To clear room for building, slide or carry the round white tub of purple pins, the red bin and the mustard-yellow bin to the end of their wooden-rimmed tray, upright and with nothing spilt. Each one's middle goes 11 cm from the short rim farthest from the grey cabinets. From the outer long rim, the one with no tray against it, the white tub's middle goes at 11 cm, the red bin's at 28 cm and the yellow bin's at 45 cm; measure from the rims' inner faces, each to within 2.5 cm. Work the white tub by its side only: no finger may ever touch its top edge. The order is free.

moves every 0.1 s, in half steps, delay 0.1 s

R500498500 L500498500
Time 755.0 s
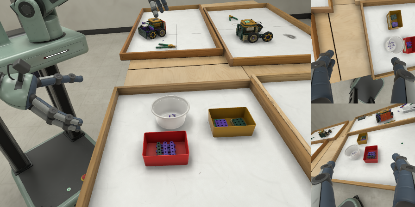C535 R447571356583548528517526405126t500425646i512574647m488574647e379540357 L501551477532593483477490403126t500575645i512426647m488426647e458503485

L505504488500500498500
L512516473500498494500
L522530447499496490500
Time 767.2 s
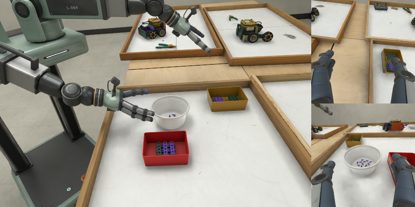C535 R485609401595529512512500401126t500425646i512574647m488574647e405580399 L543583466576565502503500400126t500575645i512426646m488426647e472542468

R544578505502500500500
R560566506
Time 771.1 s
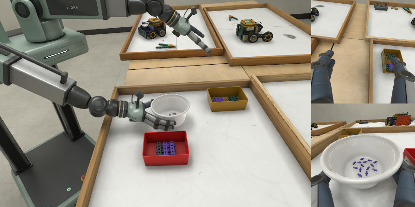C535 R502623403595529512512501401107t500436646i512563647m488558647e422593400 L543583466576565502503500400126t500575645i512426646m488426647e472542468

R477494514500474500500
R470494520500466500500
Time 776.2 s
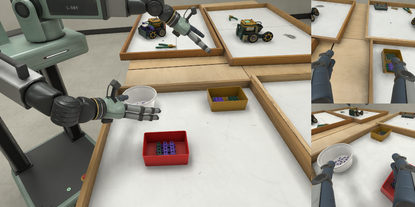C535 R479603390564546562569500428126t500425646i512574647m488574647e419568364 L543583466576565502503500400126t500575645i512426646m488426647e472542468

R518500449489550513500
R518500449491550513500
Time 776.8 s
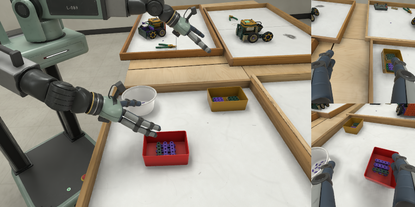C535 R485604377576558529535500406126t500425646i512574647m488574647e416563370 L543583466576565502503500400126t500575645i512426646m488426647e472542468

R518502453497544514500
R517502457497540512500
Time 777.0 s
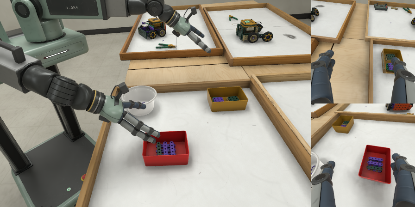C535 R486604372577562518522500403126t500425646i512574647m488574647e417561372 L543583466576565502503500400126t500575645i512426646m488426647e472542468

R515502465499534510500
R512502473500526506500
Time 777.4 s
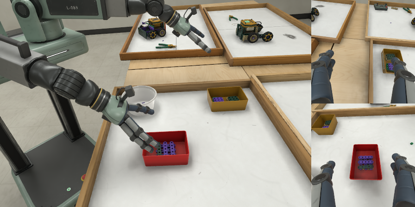C535 R489605366575566502502500400126t500425646i512574647m488574647e421559375 L543583466576565502503500400126t500575645i512426646m488426647e472542468

hold
hold
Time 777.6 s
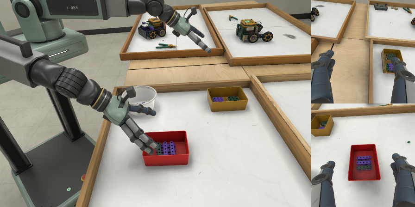C535 R489605365574567500499500400126t500425646i512574647m488574647e421559375 L543583466576565502503500400126t500575645i512426646m488426647e472542468

hold
R510516501t500505500i500495500m500495500
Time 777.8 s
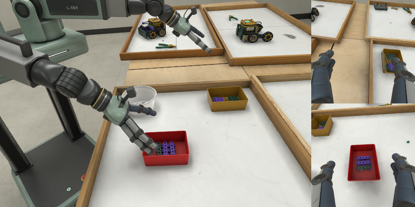C535 R489605365574567499499500400126t500425646i512574647m488574647e421559375 L543583466576565502503500400126t500575645i512426646m488426647e472542468

R524534500
R540556501t500504500
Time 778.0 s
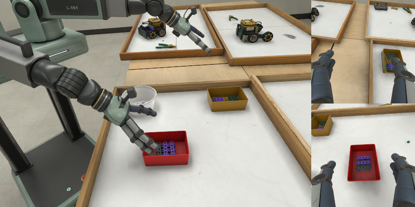C535 R490606365574567499499500400126t500428646i512570647m488570647e422559375 L543583466576565502503500400126t500575645i512426646m488426647e472542468

R550568500t500504499i500497499m500497499
R548570500i500497500m500496500
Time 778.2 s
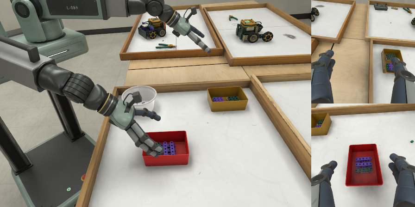C535 R493611365574567499499500400121t500430646i512568647m488568647e425563375 L543583466576565502503500400126t500575645i512426646m488426647e472542468

R540560499t500503500i500496500m500496500
R530550500t500503500i500496500m500495500
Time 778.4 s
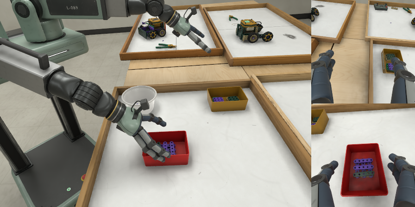C535 R497617365574567499499500400116t500433645i512566647m488566647e429568374 L543583466576565502503500400126t500575645i512426646m488426647e472542468

R522538500t500503501i500496500
R514524499t500503500i500496500m500496500
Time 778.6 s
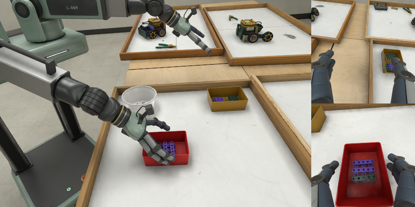C535 R500621365574567499499500400111t500435645i512563647m488563647e432572374 L543583466576565502503500400126t500575645i512426646m488426647e472542468

R506512498t500503500i500496500m500496500
Rt500503500i500496500m500496500
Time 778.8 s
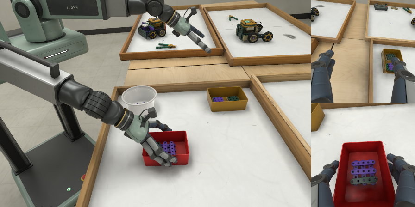C535 R501623365574567499499500400107t500436646i512561647m488560647e433574374 L543583466576565502503500400126t500575645i512426646m488426647e472542468

Rt500503500i500496500m500496500
Rt500503500i500496500m500496500
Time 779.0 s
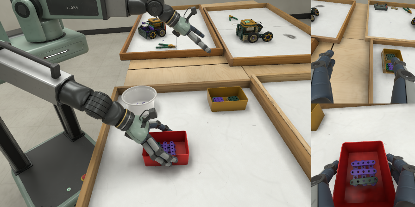C535 R501623365574567499499500400103t500438646i512559647m488558647e434575374 L543583466576565502503500400126t500575645i512426646m488426647e472542468

Rt500503500i500496500m500496500
Rt500503500i500496500m500496500
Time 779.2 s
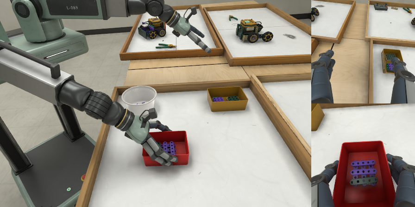C535 R501623365574567499499500400099t500440646i512557647m488556647e434575374 L543583466576565502503500400126t500575645i512426646m488426647e472542468

Rt500504500i500496500m500495500
Rt500499500i500501500m500500499
Rt500503500i500498500m500498500
Rt500507501i500495501m500495501
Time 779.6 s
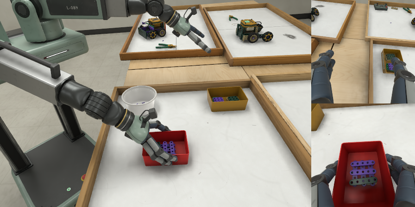C535 R501623365574567499499500400097t500441646i512555647m488554646e434575374 L543583466576565502503500400126t500575645i512426646m488426647e472542468

Rt500510501i500493501m500493501
Rm500493501
Rt500510500i500491500m500491500
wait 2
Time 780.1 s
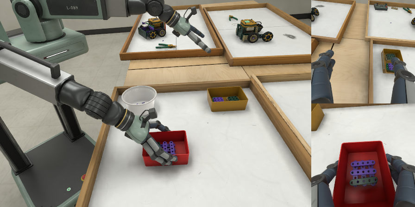C535 R501623365574567499499500400094t500443645i512554647m488553647e434575374 L543583466576565502503500400126t500575645i512426646m488426647e472542468

R498488500t500509501
R498476500
R500466500
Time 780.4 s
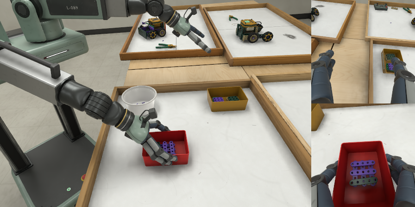C535 R501623365574567499499500400094t500443645i512554647m488553646e434575374 L543583466576565502503500400126t500575645i512426646m488426647e472542468

R500466500
R498476500
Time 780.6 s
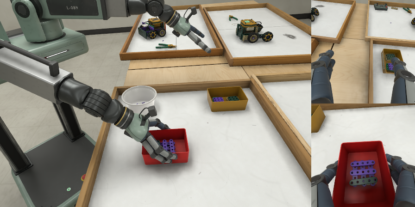C535 R501621365574567499499500400094t500443645i512554647m488553646e434572374 L543583466576565502503500400126t500575645i512426646m488426647e472542468

hold
hold
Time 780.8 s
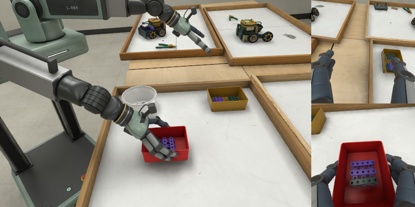C535 R501618365574567499499500400094t500443645i512554647m488553646e434571374 L543583466576565502503500400126t500575645i512426646m488426647e472542468

hold
hold
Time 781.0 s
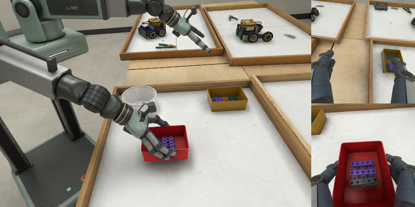C535 R501618365574567499499500400094t500443645i512554647m488553646e433570374 L543583466576565502503500400126t500575645i512426646m488426647e472542468

R509496519
R519496542
R535494573
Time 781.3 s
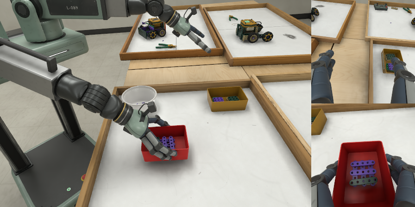C535 R501618365574567499499500400094t500443645i512554647m488553646e434570375 L543583466576565502503500400126t500575645i512426646m488426647e472542468

R543494595
R550494614
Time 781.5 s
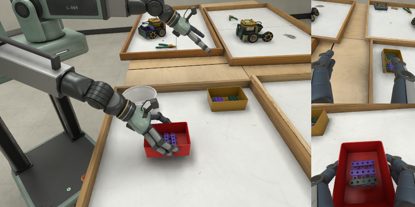C535 R504618370574567499499500400094t500443645i512554647m488553646e436570379 L543583466576565502503500400126t500575645i512426646m488426647e472542468

R553494624500502500500
R552494630
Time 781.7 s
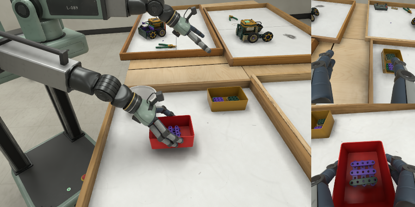C535 R508617379574567499499500400094t500443645i512554647m488553646e439570386 L543583466576565502503500400126t500575645i512426646m488426647e472542468

R550494634
R544496638
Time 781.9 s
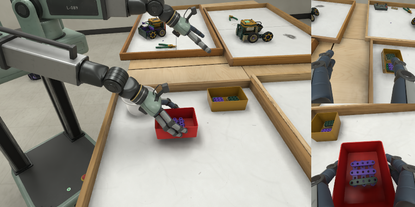C535 R512617389574567499498500400094t500443645i512554647m488553646e443569395 L543583466576565502503500400126t500575645i512426646m488426647e472542468

R540496637500500498500
R530500633
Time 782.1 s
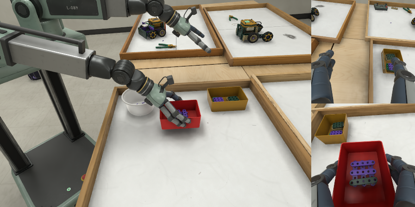C535 R516617400574567498498500400094t500443645i512554647m488553646e447569404 L543583466576565502503500400126t500575645i512426646m488426647e472542468

R523502620
R515512595
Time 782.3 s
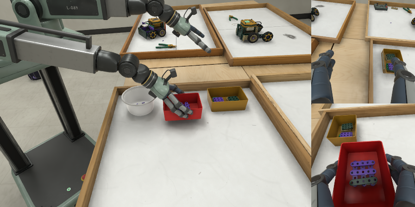C535 R519617411574567498498500400094t500443645i512554647m488553646e449570413 L543583466576565502503500400126t500575645i512426646m488426647e472542468

R509520571500502500500
R503530542
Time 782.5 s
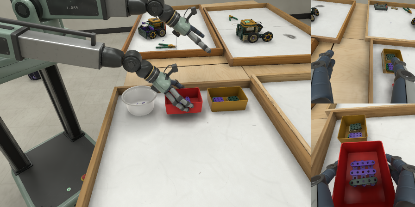C535 R520617420574567498498500400094t500443645i512554647m488553646e451570421 L543583466576565502503500400126t500575645i512426646m488426647e472542468

R500532522
R499524508
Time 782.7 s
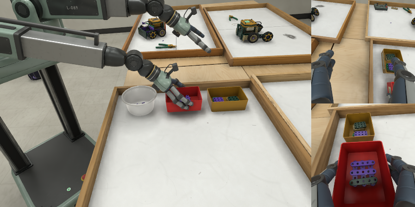C535 R521620424574567498497500400094t500443645i512554647m488553646e451572425 L543583466576565502503500400126t500575645i512426646m488426647e472542468

Rt500507501i500494500m500494500
Rt500502500i500498500m500498500
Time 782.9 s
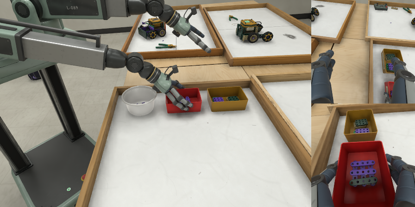C535 R521622425574567497497500400094t500443645i512554647m488553646e451575426 L543583466576565502503500400126t500575645i512426646m488426647e472542468

Rt500499500i500501500m500501500
Rt500497500i500503500m500503500
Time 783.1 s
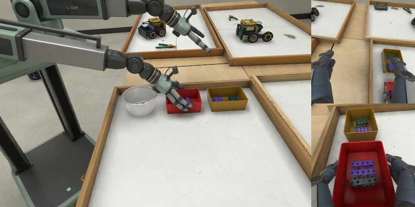C535 R521623426574567498497500400095t500442645i512555647m488554646e451575426 L543583466576565502503500400126t500575645i512426646m488426647e472542468

Rt500495500i500505500m500505500
Rt500490500i500512500m500513500
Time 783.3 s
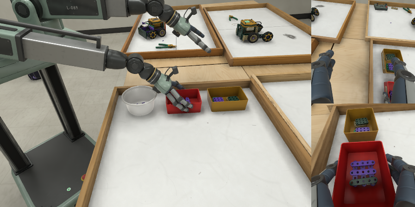C535 R521623426574567498497500400098t500441645i512556647m488555646e451575426 L543583466576565502503500400126t500575645i512426646m488426647e472542468

Rt500492500i500509500m500511500
Rt500496500m500507500
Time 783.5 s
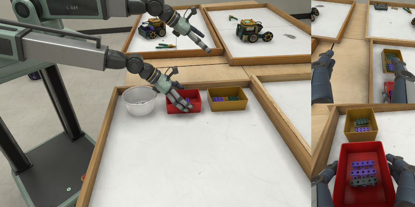C535 R521623426574567498497500400107t500436645i512561647m488560647e451575426 L543583466576565502503500400126t500575645i512426646m488426647e472542468

Rm500501500
hold
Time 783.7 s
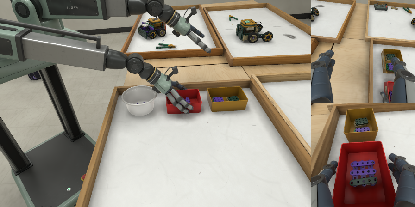C535 R521623426574567498497500400118t500432645i512566647m488567647e451575426 L543583466576565502503500400126t500575645i512426646m488426647e472542468

hold
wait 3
R492482497t500493500i500508500m500508500
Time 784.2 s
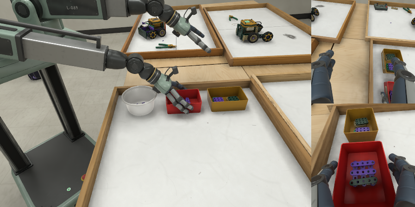C535 R521623426574567498497500400117t500432645i512566647m488566647e451575426 L543583466576565502503500400126t500575645i512426646m488426647e472542468

R482466499
R468446500
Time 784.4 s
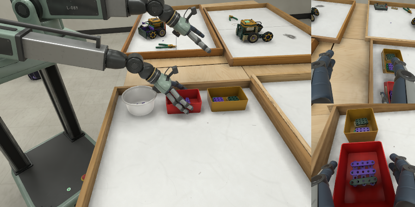C535 R521622425574567498497500400126t500428645i512571647m488571647e451575426 L543583466576565502503500400126t500575645i512426646m488426647e472542468

R458434499m500501500
R452428496
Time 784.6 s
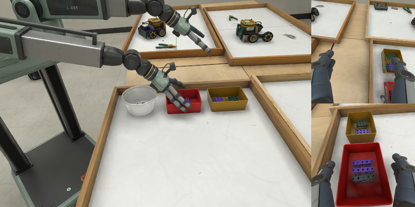C535 R518618425574567498497500400126t500425645i512574647m488574646e449572426 L543583466576565502503500400126t500575645i512426646m488426647e472542468

R451428486
R457430463
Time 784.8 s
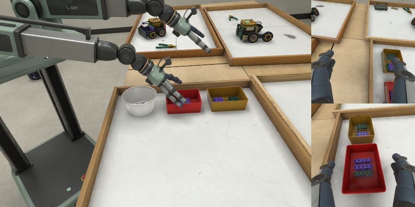C535 R514612425574567498497500400126t500425645i512574647m488574646e445567426 L543583466576565502503500400126t500575645i512426646m488426647e472542468

R462432439
R470432414
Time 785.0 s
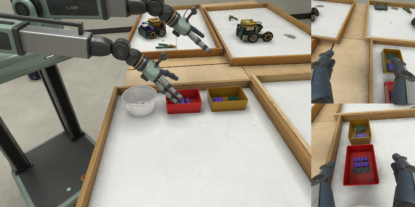C535 R511607422574567498497500400126t500425645i512574647m488574646e441562424 L543583466576565502503500400126t500575645i512426646m488426647e472542468

R475436402
R480442398
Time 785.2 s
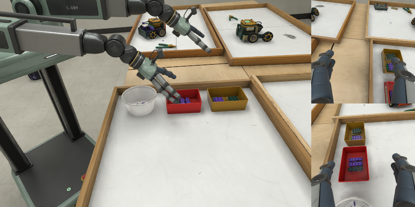C535 R508601416574567498497500400126t500425645i512574647m488574646e439557419 L543583466576565502503500400126t500575645i512426646m488426647e472542468

R485452407
R490462425
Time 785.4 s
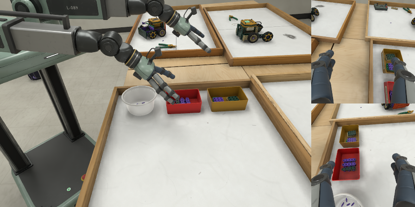C535 R507597407574567498497500400126t500425645i512574647m488574646e437553412 L543583466576565502503500400126t500575645i512426646m488426647e472542468

R492470443
R495482465
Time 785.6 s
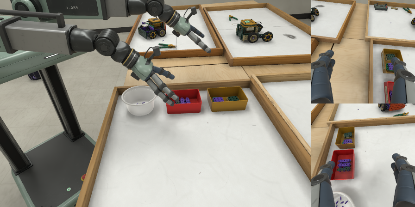C535 R506594402574567498497500400126t500425645i512574647m488574646e436551407 L543583466576565502503500400126t500575645i512426646m488426647e472542468

hold
hold
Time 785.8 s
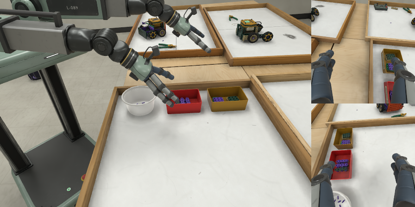C535 R506593399574567498497500400126t500425645i512574647m488574646e436549404 L543583466576565502503500400126t500575645i512426646m488426647e472542468

hold
hold
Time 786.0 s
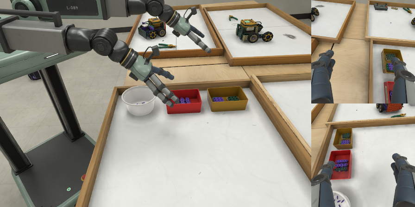C535 R506593398574567498497500400126t500425645i512574647m488574646e436549403 L543583466576565502503500400126t500575645i512426646m488426647e472542468

hold
hold
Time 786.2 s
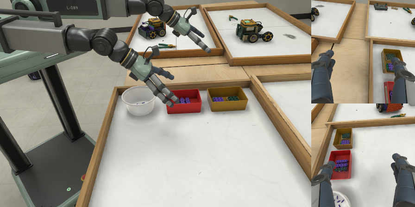C535 R506593398574567498497500400126t500425645i512574647m488574646e436549403 L543583466576565502503500400126t500575645i512426646m488426647e472542468

hold
hold
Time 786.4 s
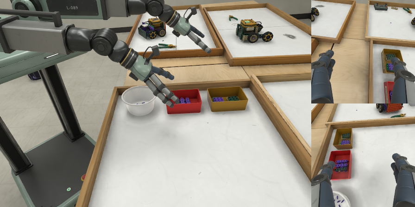C535 R506593398574567498497500400126t500425645i512574647m488574646e436549403 L543583466576565502503500400126t500575645i512426646m488426647e472542468

hold
hold
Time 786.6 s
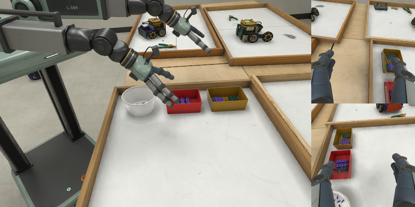C535 R506593398574567498497500400126t500425645i512574647m488574646e436549403 L543583466576565502503500400126t500575645i512426646m488426647e472542468

done
